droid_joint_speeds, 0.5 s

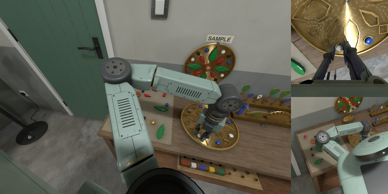R joints -50 107 86 131 74 82 -67, 568 -104 812, 0 0 -100, -23 -97 0, 23. Torso joints 573. Base. Camera 231 33 1306, 65 29 -70, 41 -91 0

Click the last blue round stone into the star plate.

[-0.07, 0.02, -0.08, -0.04, -0.07, 0.05, 0.10, 0.80, 0.000, 0.000, 0.000, 0.000]
